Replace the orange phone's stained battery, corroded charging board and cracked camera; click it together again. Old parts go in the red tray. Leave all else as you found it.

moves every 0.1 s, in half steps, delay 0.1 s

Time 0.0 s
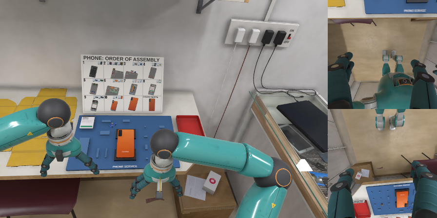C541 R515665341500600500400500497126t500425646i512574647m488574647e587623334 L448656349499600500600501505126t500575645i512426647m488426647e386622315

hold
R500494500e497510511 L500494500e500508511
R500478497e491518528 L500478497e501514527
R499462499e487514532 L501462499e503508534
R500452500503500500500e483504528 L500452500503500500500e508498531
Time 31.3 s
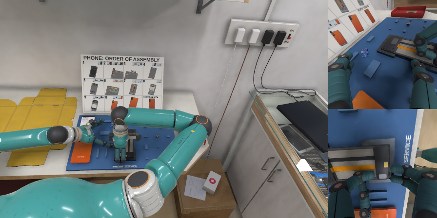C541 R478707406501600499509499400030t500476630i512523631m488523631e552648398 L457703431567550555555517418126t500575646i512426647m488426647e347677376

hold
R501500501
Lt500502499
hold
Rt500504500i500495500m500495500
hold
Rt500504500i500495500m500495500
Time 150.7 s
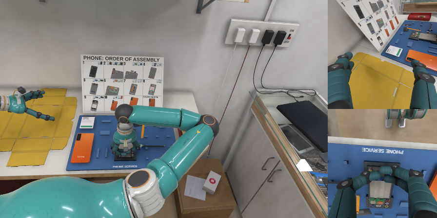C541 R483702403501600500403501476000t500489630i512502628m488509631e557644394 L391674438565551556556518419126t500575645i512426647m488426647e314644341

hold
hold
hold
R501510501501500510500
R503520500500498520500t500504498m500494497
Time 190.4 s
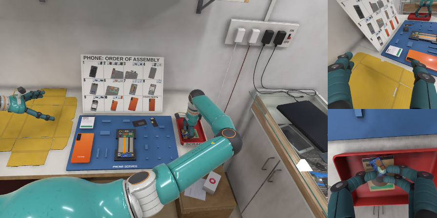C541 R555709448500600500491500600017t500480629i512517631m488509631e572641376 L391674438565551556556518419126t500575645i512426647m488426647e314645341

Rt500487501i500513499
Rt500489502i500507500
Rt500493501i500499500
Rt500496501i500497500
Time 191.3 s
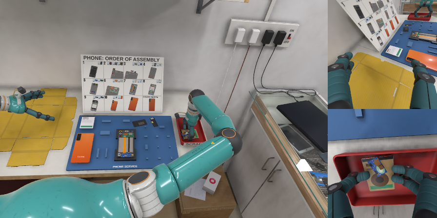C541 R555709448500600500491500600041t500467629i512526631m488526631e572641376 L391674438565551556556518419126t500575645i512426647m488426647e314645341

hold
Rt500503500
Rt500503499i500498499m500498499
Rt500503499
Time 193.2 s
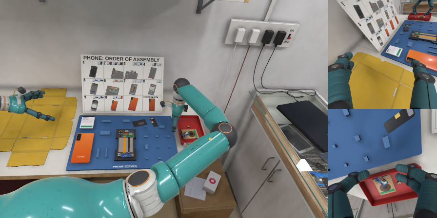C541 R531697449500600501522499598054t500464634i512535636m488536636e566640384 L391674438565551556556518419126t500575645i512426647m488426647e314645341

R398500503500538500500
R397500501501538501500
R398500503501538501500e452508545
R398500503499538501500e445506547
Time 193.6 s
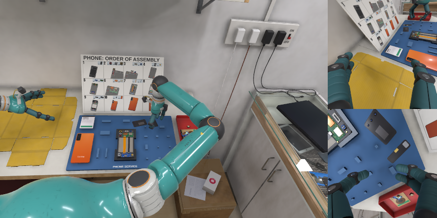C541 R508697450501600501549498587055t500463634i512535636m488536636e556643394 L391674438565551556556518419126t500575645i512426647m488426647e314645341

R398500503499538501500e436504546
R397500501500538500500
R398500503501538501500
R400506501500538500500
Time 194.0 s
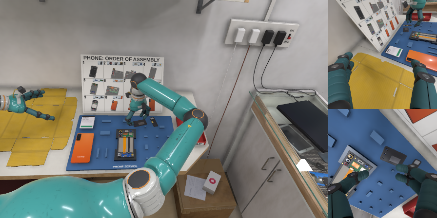C541 R486697450501600501572499570055t500463634i512535636m488536636e541645404 L391674438565551556556518419126t500575645i512426647m488426647e314644341

R398498503500536500500
R398498503500536500500
R398500503501538501500
R398500503501538501500e411496521
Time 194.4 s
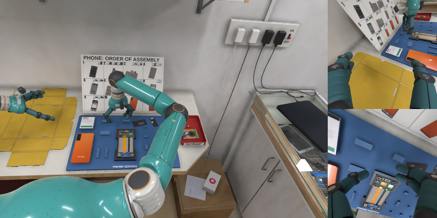C541 R463697451502600500588499547055t500463634i512535636m488536636e522646411 L391674438565551556556518419126t500575645i512426647m488426647e314644341

R400500504500538500500
R401500503500536500500
R411502501500532500500
R425506501500528500500
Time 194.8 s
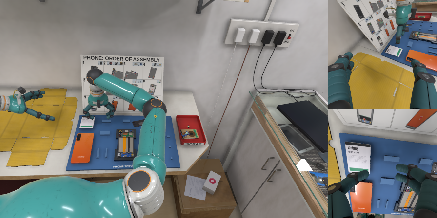C541 R441697452502600500598498520055t500463634i512535636m488536636e501646413 L391674438565551556556518419126t500575645i512426647m488426647e314644341

R445512501501516501500
R463518500
R482514501
hold
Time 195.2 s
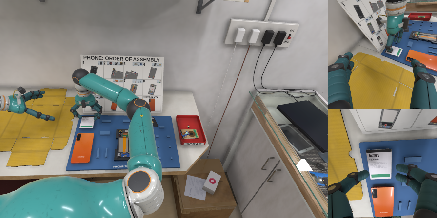C541 R430700452502600500599498510055t500463634i512535636m488536636e492647413 L391674438565551556556518419126t500575645i512426647m488426647e314644341

R500500500
hold
hold
R500510500
R500520500
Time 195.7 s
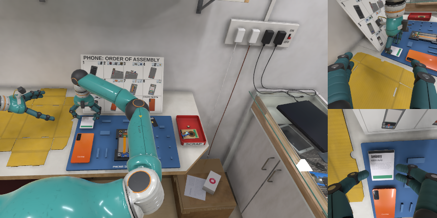C541 R430700452501600500599499510055t500463634i512535636m488536636e492647413 L391674438565551556556518419126t500575645i512426647m488426647e314644341

R500524500
R500522500
R500516500
R500512500
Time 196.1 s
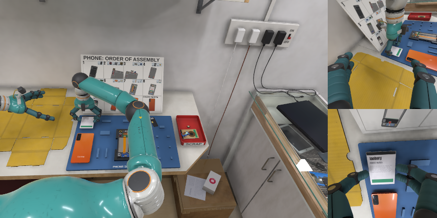C541 R430705452501600500599499511055t500463634i512535636m488536636e493650413 L391674438565551556556518419126t500575645i512426647m488426647e314644341

R500510500
R500508500
R500506500
Rt500503500i500498500m500498500
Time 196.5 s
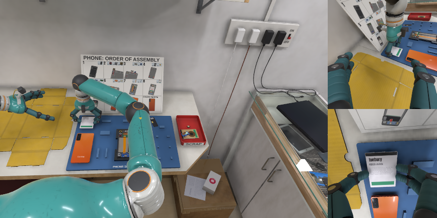C541 R430706452501600500599499511055t500463634i512536635m488536635e492651413 L391674438565551556556518419126t500575645i512426647m488426647e314644341

Rt500505499i500496499m500496499
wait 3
R500498500
R500492500e499488501
R501484501
R500476500t500504499
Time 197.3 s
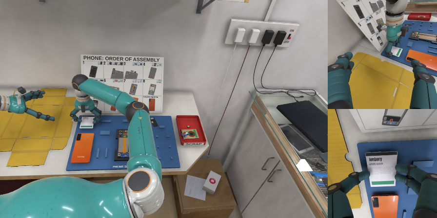C541 R430706452502600500599499511051t500465634i512534635m488534635e492650413 L391674438565551556556518419126t500575645i512426647m488426647e314645341

R500472500i500497499m500497499
R500474500t500505498i500496499m500496499
R500482500t500506498i500495499
Rt500507497m500495498
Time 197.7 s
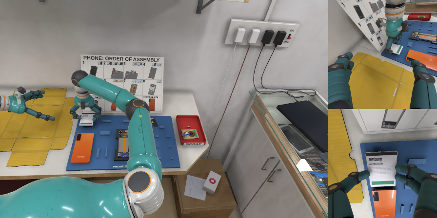C541 R430700452501600500599499510052t500465634i512534635m488534635e492647413 L391674438565551556556518419126t500575645i512426647m488426647e314645341

Rt500508497i500494498
Rm500494498
Rt500509497i500493498m500493498
Rt500510496i500492498
hold
Rt500511496i500491498m500492498
R503500497t500512496m500491498
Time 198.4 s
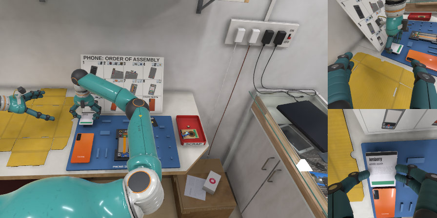C541 R430699452501600500599499510052t500465634i512534635m488534635e492647413 L391674438565551556556518419126t500575645i512426647m488426647e314645341

R517500489t500512495i500490497
R535498479
R555496468
R571494458
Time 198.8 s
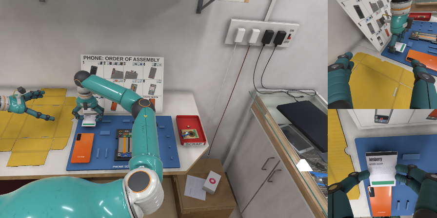C541 R437699448501600500599499511052t500465634i512534635m488534635e503647414 L391674438565551556556518419126t500575645i512426647m488426647e314645341

R582492452
R588494447e602490486
R588494447
R588494447
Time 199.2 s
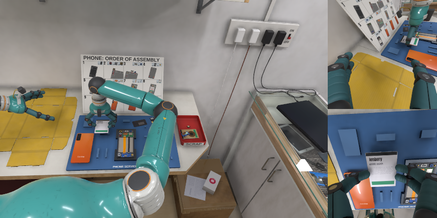C541 R453698438501600501599499511052t500465634i512534635m488534635e519646412 L391674438565551556556518419126t500575645i512426647m488426647e314644341

R588494447
R586494448
R578498454
R562506461
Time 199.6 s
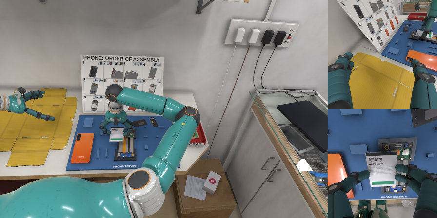C541 R472697426501600501599499510052t500465634i512534635m488534635e540644405 L391674438565551556556518419126t500575645i512426647m488426647e314644341

R541514473
R527520485
R513516493
R504506499
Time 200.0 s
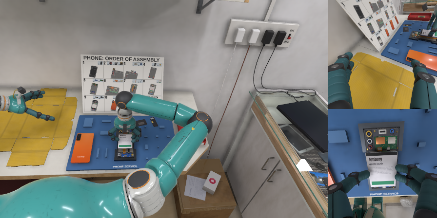C541 R481700421501600500599499511052t500465634i512534635m488534635e551644398 L391674438565551556556518419126t500575645i512426647m488426647e314644341

hold
hold
hold
R500512500
R501522499
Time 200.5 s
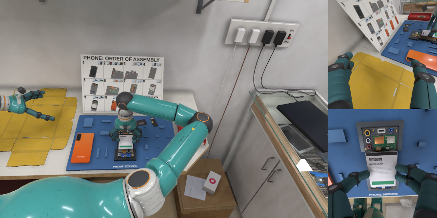C541 R481701421501600500599499510052t500465634i512534635m488534635e551644398 L391674438565551556556518419126t500575645i512426647m488426647e314644341

R501520499
R500514500499502501500
R499510501
R500506500500500500500t500509497i500492498m500493498
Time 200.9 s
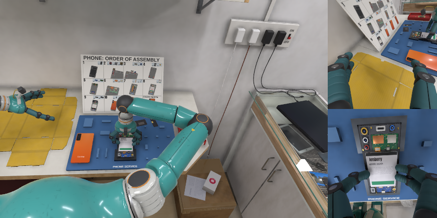C541 R481705421501600499600499510052t500465634i512534635m488534635e551647398 L391674438565551556556518419126t500575645i512426647m488426647e314644341

R500500500t500503499i500497499m500497499
R500496500t500499501i500501501m500501501
hold
R500496500
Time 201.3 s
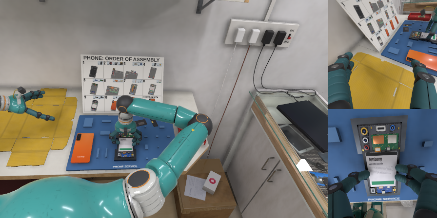C541 R481705421501600499599499510053t500465634i512535635m488535635e551647398 L391674438565551556556518419126t500575645i512426647m488426647e314644341

R500492500t500499501
R500484500t500501498i500496495m500496495e501486499
R503480500t500512495i500489495m500489495
R506482500501500499500i500489496m500489496
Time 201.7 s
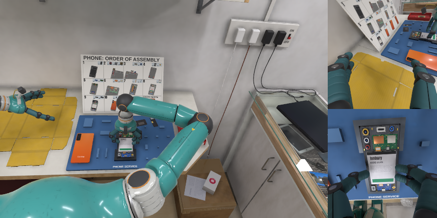C541 R481702421501600500600499510050t500465634i512532633m488532633e551645398 L391674438565551556556518419126t500575645i512426647m488426647e314644341

R503490500t500501499i500501501m500501501
R500496500t500494499i500497500m500497500
Rt500502499
Rt500510497i500495497m500495497
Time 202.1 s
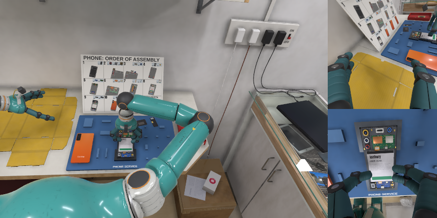C541 R482700421502600500599498510038t500470630i512525631m488525632e552644398 L391674438565551556556518419126t500575645i512426647m488426647e314644341

Rt500515496i500493497m500493497
Rt500501499i500498499m500498499
Rt500500499i500496499m500496499
Rt500495502i500502501m500502501
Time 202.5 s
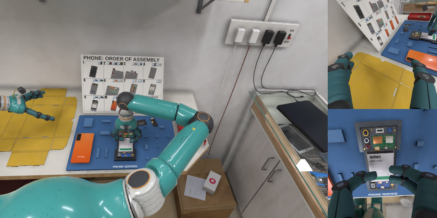C541 R482700421502600500599498510025t500478628i512521629m488521629e552644398 L391674438565551556556518419126t500575645i512426647m488426647e314644341

R500502500
R500512500
R501522499
R501522499i500501501
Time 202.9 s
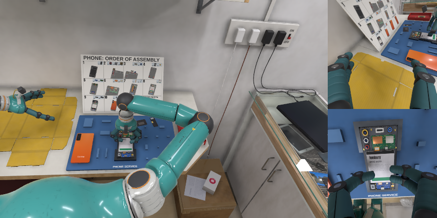C541 R482703421502600500599498510029t500476629i512522630m488522630e552645398 L391674438565551556556518419126t500575645i512426647m488426647e314645341

R500518500
R500514500
R500510500
R500508500
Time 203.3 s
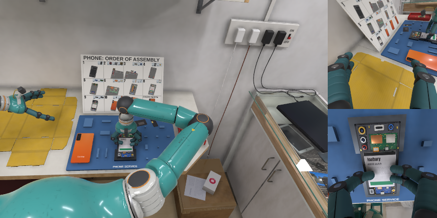C541 R482706421502600500599498510030t500476629i512523631m488522630e552646398 L391674438565551556556518419126t500575645i512426647m488426647e314644341

R500510500
R500514500
R500516500
Rt500500501m500501501
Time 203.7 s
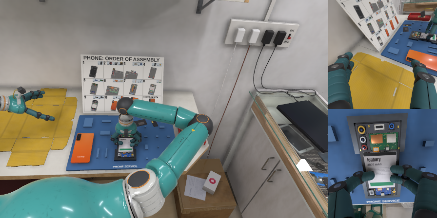C541 R482707420502600501599498510030t500476628i512524630m488523630e552647398 L391674438565551556556518419126t500575645i512426647m488426647e314644341

R501512501i500499501
R501506501t500500502
R501496501m500501502
R501488501
R501478501
R500472500m500499500
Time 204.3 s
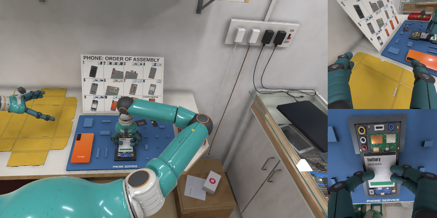C541 R482705421502600500599498510030t500476630i512523631m488524631e552646398 L391674438565551556556518419126t500575645i512426647m488426647e314645341

R500472500t500500499m500499499
R500482500
hold
hold
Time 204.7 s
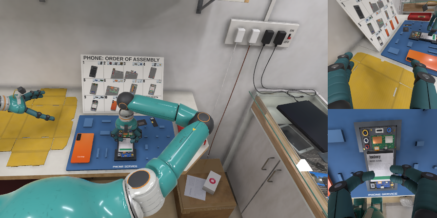C541 R482700421502600500600498510030t500476629i512523631m488523631e552644398 L391674438565551556556518419126t500575645i512426647m488426647e314644341

hold
hold
R510498516500496500500t500501500i500499500m500499500
R521498533500492500500t500503499i500497499m500497499
R535498550500490500500t500501500i500499500m500499500
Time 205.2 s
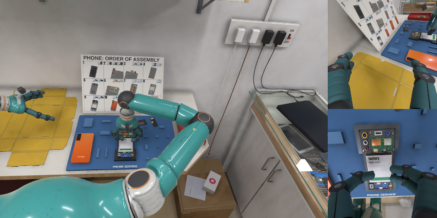C541 R483700423502600500599498512029t500476629i512522631m488522630e552644397 L391674438565551556556518419126t500575645i512426647m488426647e314644341

R545498562500490500500t500503499i500497499m500497499
R551496571501488499500t500500501i500501500m500500501
R554496577501486499500
R555496581500484500500e501496499
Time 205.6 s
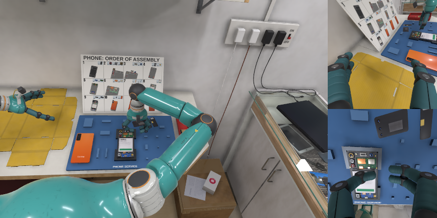C541 R495699439502600500598498522026t500478629i512521630m488521631e554644396 L391674438565551556556518419126t500575645i512426647m488426647e314644341

R555496581500484500500t500499500m500501500e491494506
R554494577501486499500
R552496572501486499500
R544508561501488499500
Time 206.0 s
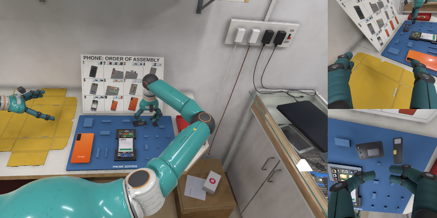C541 R507698456502600499594499533027t500477630i512522630m488522631e552644398 L391674438565551556556518419126t500575645i512426647m488426647e314644341

R532514547
R523522531501496499500
R513524518
R506516509
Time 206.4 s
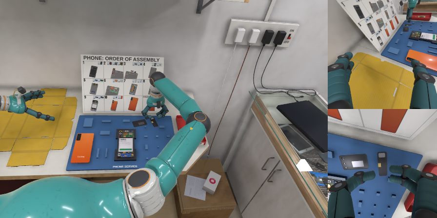C541 R513702463502600500593498537027t500477630i512522630m488522631e549646400 L391674438565551556556518419126t500575645i512426647m488426647e314644341

R500506503
hold
hold
hold
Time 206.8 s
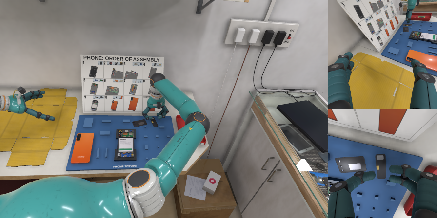C541 R513703464502600500593498537027t500477630i512522630m488522631e549647400 L391674438565551556556518419126t500575645i512426647m488426647e314644341

R500510500
R499522499501500501500
R499526499
R500522500
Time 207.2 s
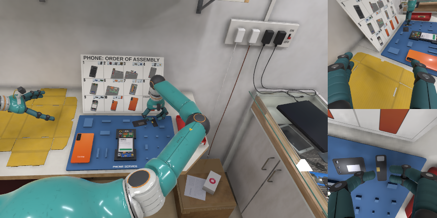C541 R512707464502600501593498537027t500477630i512522630m488522631e550648399 L391674438565551556556518419126t500575645i512426647m488426647e314644341

R500516500
R500512500
R500510500
R500510500
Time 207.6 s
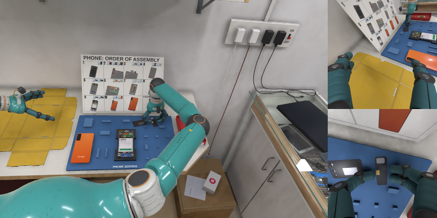C541 R512710464502600501593498537027t500477629i512522630m488522631e550650399 L391674438565551556556518419126t500575645i512426647m488426647e314644341

hold
hold
Rt500504500i500496500m500496500
Rt500505500m500495500
Ri500495500
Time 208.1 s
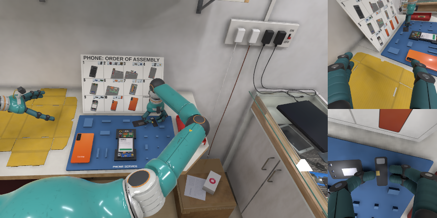C541 R512710464501600501593498537024t500479629i512520630m488520630e550650399 L391674438565551556556518419126t500575645i512426647m488426647e314644341

Ri500495500m500495500
Rt500502501m500495501
Rt500498500i500499500m500499500
Rt500501499i500499499m500499499
Ri500499498
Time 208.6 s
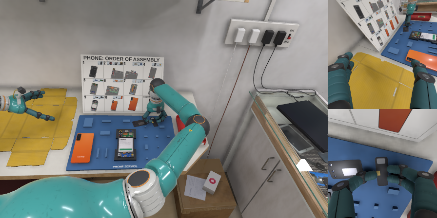C541 R512710464502600501593498536019t500480629i512517631m488517631e550650399 L391674438565551556556518419126t500575645i512426647m488426647e314644341

Rt500503499i500497499m500498499
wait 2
R500498500
R501490499
R500482500
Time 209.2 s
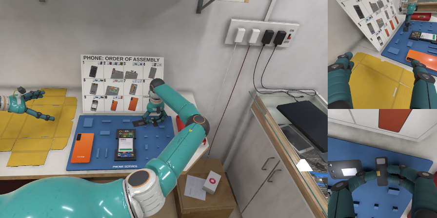C541 R512709464502600501593498537019t500481629i512517631m488517630e550650399 L391674438565551556556518419126t500575645i512426647m488426647e314644341

R500476500
R500472500
R500472500
R500482500
